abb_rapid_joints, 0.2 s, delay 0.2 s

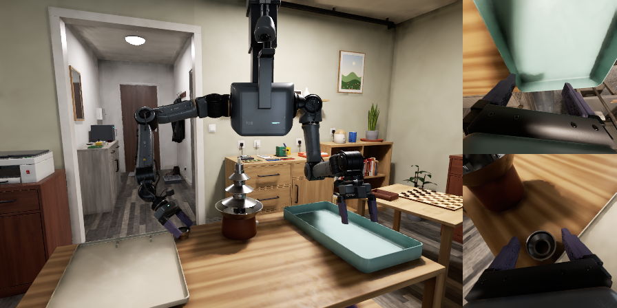R joints 59 75 -115 90 -6 34 -141, 379 -363 40, 25 73 -64, 95 -32 0, 84. L joints 5 4 -1 108 3 -95 -2, 509 275 123, 31 6 -95, -2 100 5, 94. Torso joints 441. Base. Camera 1298 -196 473, -99 3 -14, 3 100 0
T_ROB_R: MoveAbsJ [59.2,75.3,-114.7,90.1,-6.0,34.2,-141.0], vmax, fine, tool0;
T_ROB_R: g_MoveTo 84.3;
T_ROB_L: MoveAbsJ [5.0,3.7,-0.6,108.0,2.9,-95.2,-1.6], vmax, fine, tool0;
T_ROB_L: g_MoveTo 94.0;
Set_torso [440.6];
Set_base [0.0,0.0,0.0];

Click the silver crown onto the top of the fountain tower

T_ROB_R: MoveAbsJ [59.2,75.3,-114.7,90.0,-6.0,34.2,-141.0], vmax, fine, tool0;
T_ROB_R: g_MoveTo 44.3;
